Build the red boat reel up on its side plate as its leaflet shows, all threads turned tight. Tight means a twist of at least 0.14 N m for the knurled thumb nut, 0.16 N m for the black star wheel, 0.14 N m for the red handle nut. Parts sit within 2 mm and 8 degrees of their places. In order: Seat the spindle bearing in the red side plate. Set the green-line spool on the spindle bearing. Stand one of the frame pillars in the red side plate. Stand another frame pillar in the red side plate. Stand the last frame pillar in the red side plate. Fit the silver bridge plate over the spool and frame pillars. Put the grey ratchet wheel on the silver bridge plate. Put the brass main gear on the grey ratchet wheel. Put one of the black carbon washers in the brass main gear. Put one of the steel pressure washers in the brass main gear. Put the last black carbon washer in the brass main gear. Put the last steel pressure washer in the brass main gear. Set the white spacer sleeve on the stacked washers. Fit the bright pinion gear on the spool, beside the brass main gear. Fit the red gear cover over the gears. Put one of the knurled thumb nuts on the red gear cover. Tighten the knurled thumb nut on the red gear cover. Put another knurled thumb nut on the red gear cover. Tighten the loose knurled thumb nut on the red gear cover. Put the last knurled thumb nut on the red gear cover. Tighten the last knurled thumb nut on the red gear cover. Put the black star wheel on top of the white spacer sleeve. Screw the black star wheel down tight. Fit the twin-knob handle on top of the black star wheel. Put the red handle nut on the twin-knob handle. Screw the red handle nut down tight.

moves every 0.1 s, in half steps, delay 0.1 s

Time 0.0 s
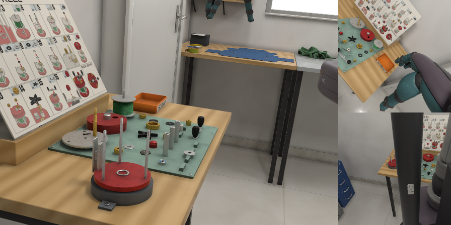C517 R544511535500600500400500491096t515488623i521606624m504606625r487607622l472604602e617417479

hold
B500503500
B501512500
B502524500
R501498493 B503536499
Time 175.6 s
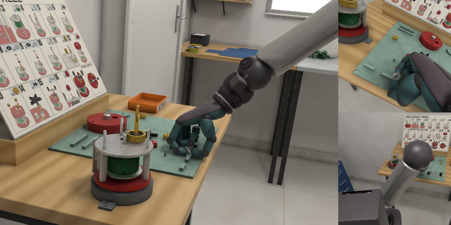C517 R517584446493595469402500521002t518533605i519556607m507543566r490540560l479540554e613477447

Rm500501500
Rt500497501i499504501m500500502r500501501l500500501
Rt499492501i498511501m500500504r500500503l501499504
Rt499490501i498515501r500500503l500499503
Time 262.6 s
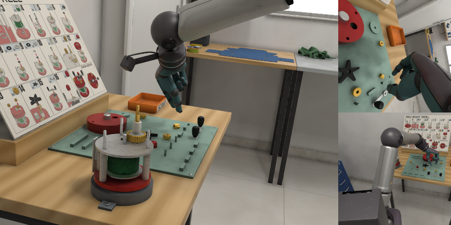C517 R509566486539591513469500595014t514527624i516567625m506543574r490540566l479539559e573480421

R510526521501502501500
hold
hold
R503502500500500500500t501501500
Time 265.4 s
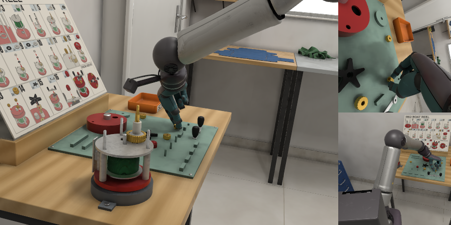C517 R511578490539591512469500595000t515535623i516556625m507543572r490540563l479539557e569484424

Rt502514496m500500497
Ri502487495m500500497r500500497
Rt502515495i502486494m500500497r500501497l500500498
Rm500500497l500500498
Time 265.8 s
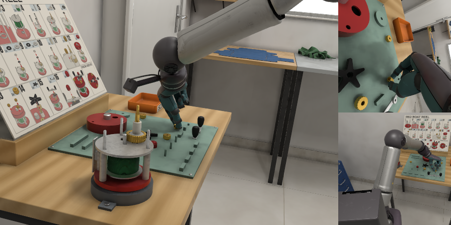C517 R511578490539591512469500595000t515535624i516556625m506544568r490540560l479540554e569484424

Rm500500497r500501498
hold
R503498500t503515495m500500497r500501498l500501499
R501482499
R501464496
R494440477500498500500m500501499r499501499l500501499
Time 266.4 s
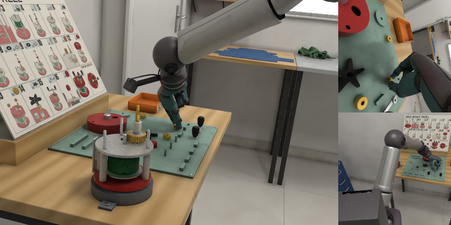C517 R511578490539591512469500595000t515535623i516555624m507544564r490541557l479541552e569483424

R489424458500494500500t501505498i501494498e531472480
R479410431500490500500t501506498i501493498m500501500r500501500l500501500
R474406414500488500500t500498502i500503502m500499512r500498510l501498509
R479428428500490500500t500499502i500502502
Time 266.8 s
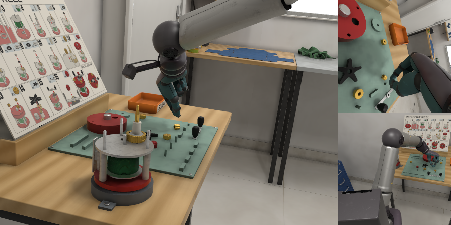C517 R509568485538591513467500595000t515540622i517551623m507545563r490542556l478542551e574480421

Rt500500502i500500502
Rt500503501
R500494494t500504500
Rt501507498i501493498m500500499l500500499
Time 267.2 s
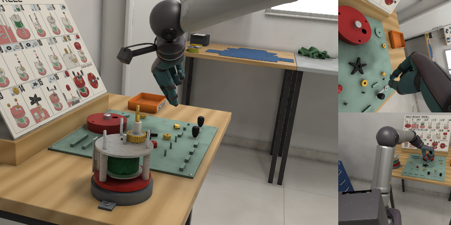C517 R506559477538591515463500593000t515539625i517552626m507543575r490540566l479539560e577476417

R503498500t502512496i502487496m500500497r500500498l500500498
R503498506500500497500t501508497i501491497
R506498511504498493500t500497499i499503499m499500500r500500499l500500499
R507508521507498484500t500488500i498514500r500500501l500500501
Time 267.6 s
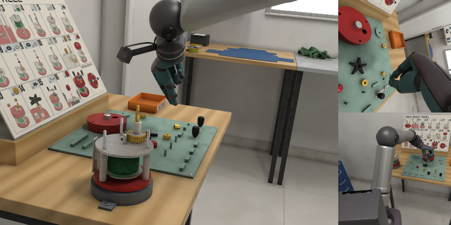C517 R506559476538591515463500593000t515541624i517551626m507544572r490540564l479539558e577476417

R510524533510496476500t500486500i498518501m500500502r500500502
R513542541513496470500i498513500
R513554547514494466500i499506500
R514556545514494469500
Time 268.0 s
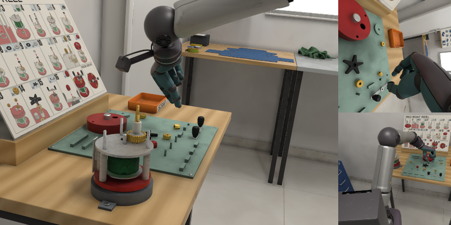C517 R508562481547586519462500592012t515528624i515566626m506544574r490540566l478539559e573479418

R513554541513494470500
R511544534511496477500
R508536523509496483500
R507524516506498489500
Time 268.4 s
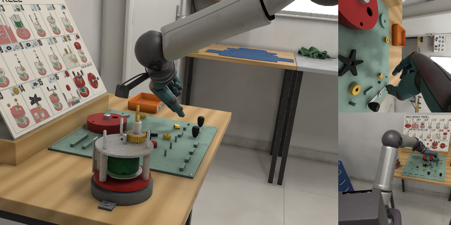C517 R510570488560576527459500591014t515526624i515567625m506544574r490540566l478539559e565486420

hold
R503506503t500501500
hold
hold
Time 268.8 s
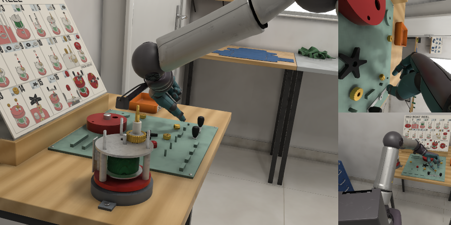C517 R511573490563572529458500591014t515526624i515567625m506544574r490540566l478539559e562488420

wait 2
R503504500
R503508500
R503512500
R501514501
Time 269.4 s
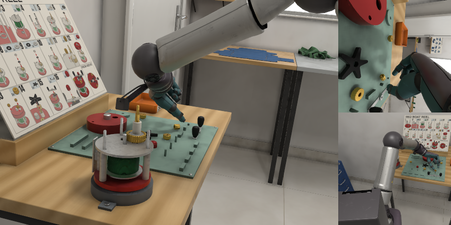C517 R511573490563572529458500591013t515527624i515567625m506544574r490540566l478539559e562489420

R503514500
R503514500
R503514500
R501512499
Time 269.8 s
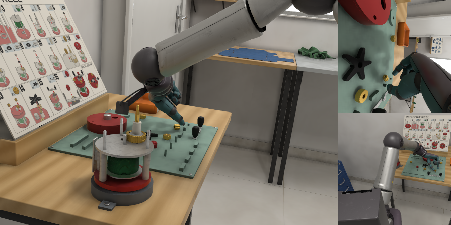C517 R511576490563572529458500591013t515527624i515567625m506544574r490540566l478539559e561489420

R501512499
R501512499
R503514500
R503512500
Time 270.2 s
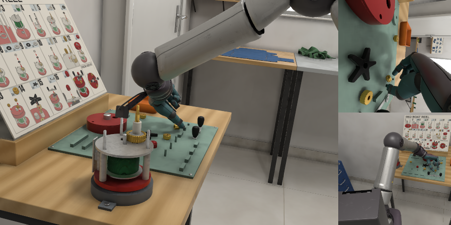C517 R511578490563572529458500591013t515527624i515567625m506544574r490540566l478539559e560490420

hold
hold
hold
R500500500t500502500i500498500
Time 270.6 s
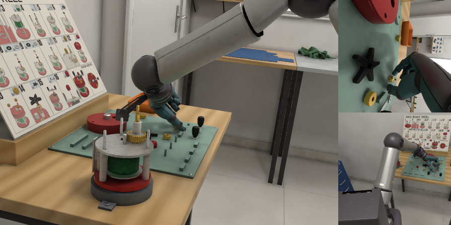C517 R511579490563572529458500591013t514527624i515567625m506544574r490540566l478539559e560491421

Rt501505500i501495500
Ri501494500
Rt501504500i501494500
Rt500504500i501494500
Rt500504500i501493500
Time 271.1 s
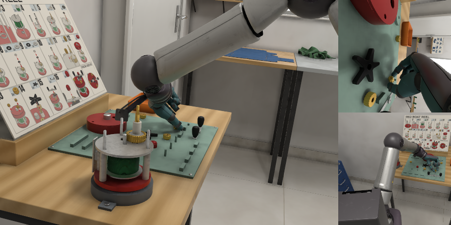C517 R511579490563572529458500591006t515532624i515562626m506543574r490540566l478539559e560491421

Rt500504500i501493499
R504502499500500500500t500502500i501492499
Rt500504499i501493498
Rt501510497i502488496m500500497r500500497l501500498
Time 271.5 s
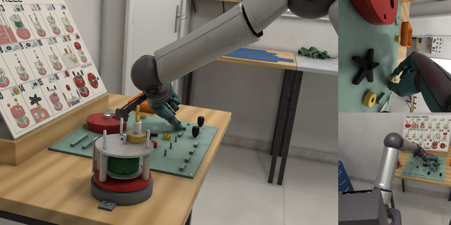C517 R511579490563572529458500591003t515534625i516559627m506543574r490540566l478539559e560491421

Rt502515494i503484493
Ri503485494m500500497r500500497l501500497
Rt501516495i503484494m500500497r500500497
Rt501515495m500500497l500500498
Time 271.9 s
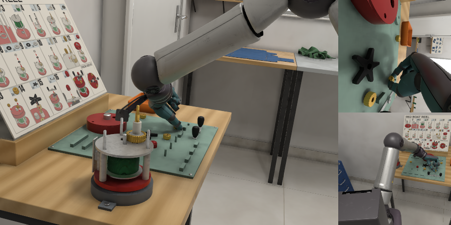C517 R511579490563572529458500591001t515535624i516558626m507544571r490540563l479540557e560491420

R501502499m500500497r500500497l500500498
hold
Rm500500497r500501497l500501498
hold
Rm500500497r500501497l500501498
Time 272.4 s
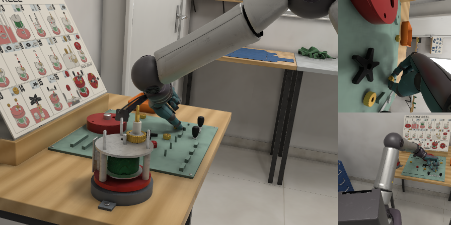C517 R511579490563572529458500591001t515535624i516558626m507544567r490540559l479540554e560491420

hold
R501490499m500501497r500501498l500501498
R501474499
R501450499t502514496i502485495r500501499e520480503
R503430500t501509498i501489497r500502499
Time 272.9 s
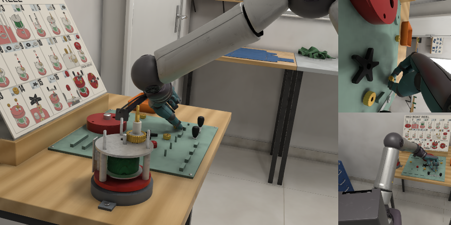C517 R511578490563572529458500591001t515535624i516558626m507545563r490541556l478541551e560491420

R501434501497500506500t501507498i501492498r499501500
R501456504494500511500m500500501l501500501
R500478506490498521500m500500502r500500501
R501494507486498531500r500500501
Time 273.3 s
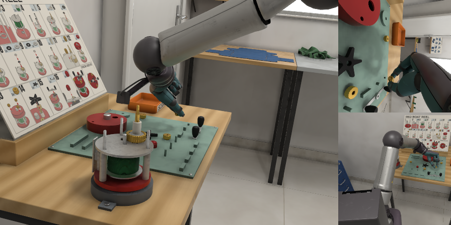C517 R511569490561574528458500591002t515534624i516558626m507545563r490543556l478542551e564486421

R501500510483498540500
R503502511479498544500
R501502513477498545500
R501502513479498547500t501510497i501491497
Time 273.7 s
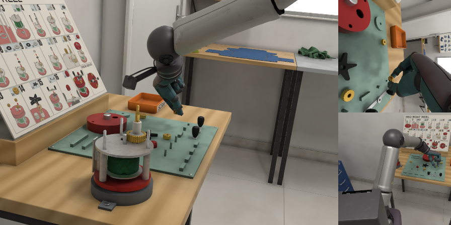C517 R510570491547585522457500590002t515534624i516558626m507545565r490542557l479542552e571482422

R501502513477498548500t501511497i501489497
R500504511477496548500t502512496i502488496m500500499r500500499
R501504513477496548500t502514496i502487495l500500499
R501504513476496547500t502515495i503485494r500501499
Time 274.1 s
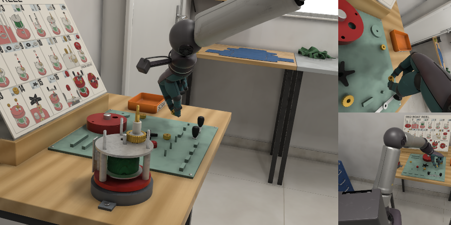C517 R509571493524596512456500590002t515535624i516558626m507545564r490542557l479542552e579477425

R503504511476498547500t501516495i502484494m500500499
R503504514476498547500
R501506513476498547500t501514495i502486495
R501506513476498547500t501513496i502487496
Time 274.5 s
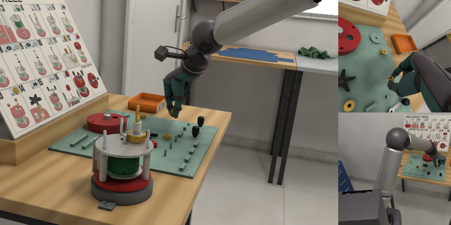C517 R508572494500600499454500589002t515535624i516557626m507545563r490543556l478542551e587475429

R501506513476498547500
R503508514476498547500t502515495i503485495
R503508514476498547500i503484494
R503510514476498547500
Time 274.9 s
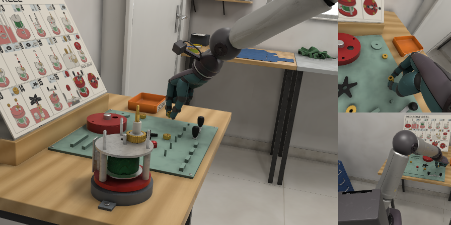C517 R507573495476596487453501588002t515535624i516558626m507545563r490543556l478542551e595475437

R501510516476498547500
R501510513476498547500
R501508513479498544500
R501506513480498540500
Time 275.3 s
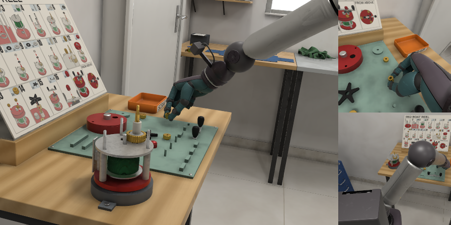C517 R506575497455585474452501588001t516535624i516557626m507545563r490543556l478542551e609482453

R501506510484498532500
R501506507486498525500
Rt502514495i502486494
R500502500t501510497i501490497
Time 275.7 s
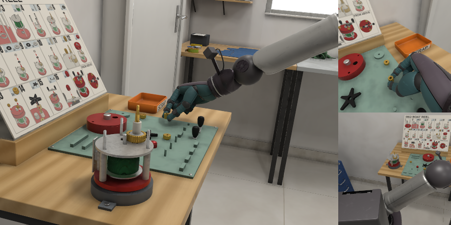C517 R505576499440573466451500587001t516535624i516557626m507545563r490543556l478542551e622494467

R501500499499500504500t501507498i500493498
Rt501508498m500500501r500499501l500500501
R501500499
Rm500500502
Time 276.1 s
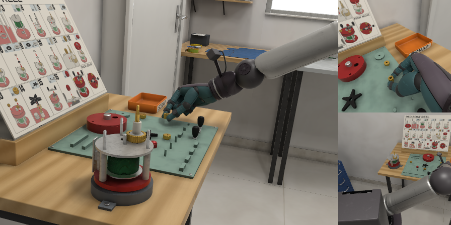C517 R505576499438570465451500587002t516534624i516558626m507545563r490543556l478542551e625498469

hold
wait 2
R499498496
hold
hold
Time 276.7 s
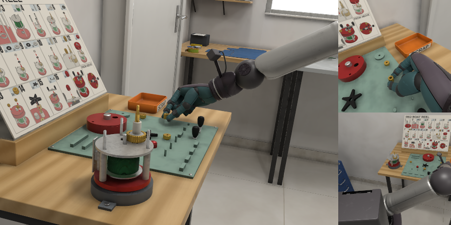C517 R505576499437570465451500587002t516535624i516558626m507545565r490542557l478542552e625498469

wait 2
R501502499499500501500
R501506499
R501508499
R501510499500500503500
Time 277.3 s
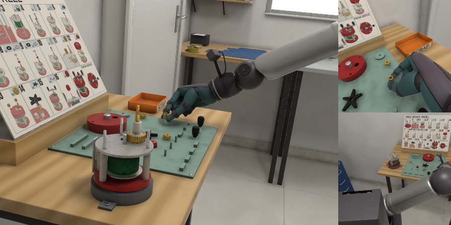C517 R505577499437569464451500587002t516535624i516558626m507545565r490542557l478542552e625498470

R501510499500500503500
R501512499499500504500
R501512499
R503512497
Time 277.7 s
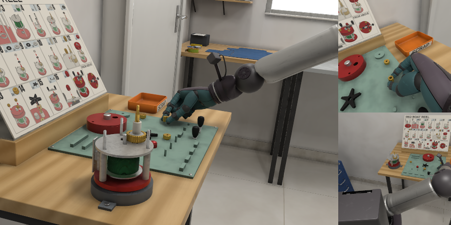C517 R505579499436568464451500587002t516535624i516558626m507545565r490542557l478542552e625500471

R503508497499500501500
R501498499500500500500t500510497i502490497
Rm500500499
hold
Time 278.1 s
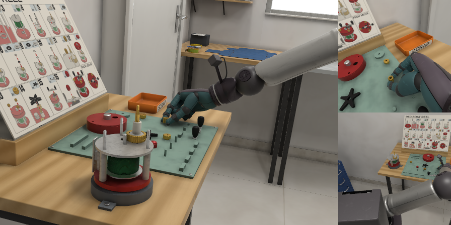C517 R505579499435567464451499587002t516535625i516558626m507545565r490542557l478542552e626502472

R500498497t499509497
hold
hold
Rt500506498i501494498
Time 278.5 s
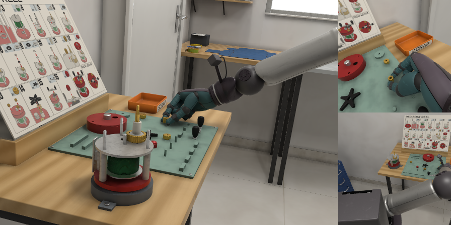C517 R505579499436567464451500587002t516535624i516558626m507545564r490542557l478542552e626501472

Rt500501500i500499500
Rt500498500i500502500
Rt500496500i499504500
Rt500492500i499509499m500500502r500499501l500499501
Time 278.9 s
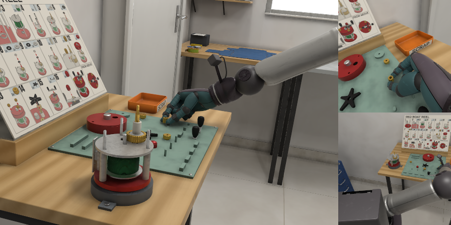C517 R505579499436567464451500587004t516534624i516559627m507545564r490542557l478542552e626501472

Rt500490500i499509499m500498504r500500502l501498504
Rt499492500i499506499m500499503r500498506l500500503
Rt499497500i499501500m500498505l500500503
Ri500499500r500500504l500500503
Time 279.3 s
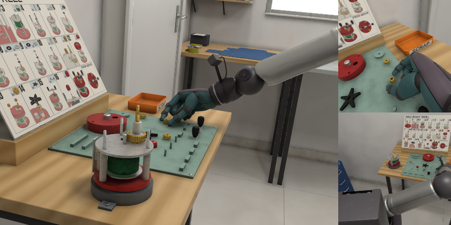C517 R505579499436567464451500587016t516525624i515568626m507543567r490541560l478540555e626501472

Rt499503500m499500506r500500504l501498504
Rt500506499i501495499r500500502
Rt500502500i500499500m500500502r500500502l500500501
Rt499501500m500501501r500500501l500500501
